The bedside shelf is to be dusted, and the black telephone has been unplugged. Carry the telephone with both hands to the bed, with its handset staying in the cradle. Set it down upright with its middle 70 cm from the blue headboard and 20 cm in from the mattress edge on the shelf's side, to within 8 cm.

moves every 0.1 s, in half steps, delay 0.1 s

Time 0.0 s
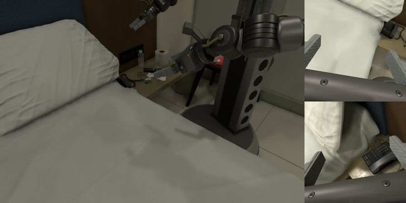C537 R467602556423553465471520594110e556529619 L508585406427553543548495588110e620539365

hold
L500500502
L498500509504498499500
L494498522507496497500e489500498
L488498535513494493500e481498496
L485496548519492492500e472496493
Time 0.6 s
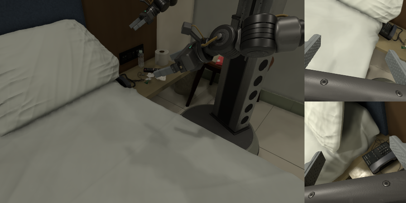C537 R467602556423553465471520594110e556529619 L507585409427553544546490588110e618539365

L483498560524490489500e466496494
L485498572528488487500e460494493
L489496580532486484500e456492492
L494498585535486481500e452492493
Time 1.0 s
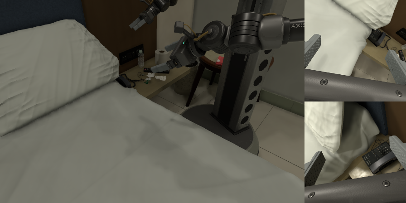C537 R467602556423553465471520594110e556529619 L504584423428551547537470588110e611538364

L500500586537484479500e449488491
L509502582538482474500e447484490
L519504576539480472500e447480488
L525508567539480470500e449480489
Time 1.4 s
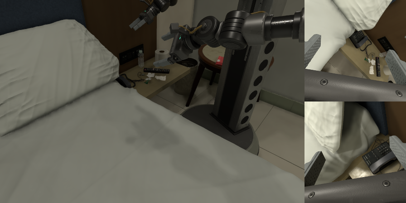C537 R467602556423553465471520594110e556529619 L505584439430549552520444580110e600535362

L532510559537480469500e449476489
L535512546535480469500e453474489
L539516533530480468500e457474488
L539518523527482470500e459474489
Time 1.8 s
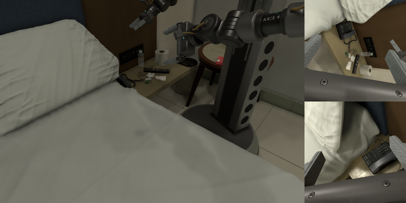C537 R467602556423553465471520594110e556529619 L512587448433551554496425566110e591531360

L538516515523482473500e464474491
L532514506518484476500e470476491
L529514501514486479500e476480492
L520510498511490484500e483486495
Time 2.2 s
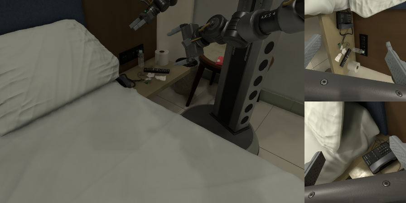C537 R467602556423553465471520594110e556529619 L518590450436555554476419553110e585526358

L514506499508492490500e489490496
L508502499503496495500
L504502499
hold
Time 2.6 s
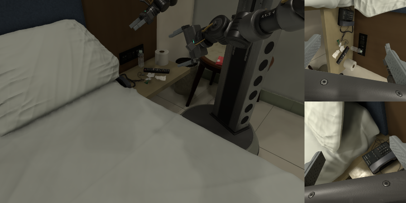C537 R467602556423553465471520594110e556529619 L520591450437556554470419550110e584525358

L500500500500500500500
hold
R500500500500500500460 L500500500500500500460
R498502498500504498460 L500500500500500500460
R496506499500508498460 L500500500500500500460
R493508497499512496466 L500500500500500500460
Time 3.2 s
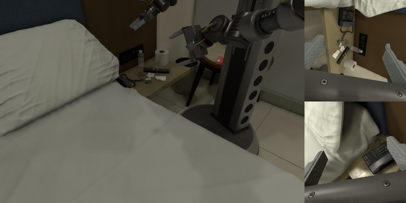C537 R466602556422553466473520594087e556530618 L520591450437556554470419550086e584525358

R493510497501516496500 L500500500500500500460
R489512494501520494500 L500500500500500500460
R487518494500526492500 L500500500500500500460
R483520495500530490500 L500500500500500500465
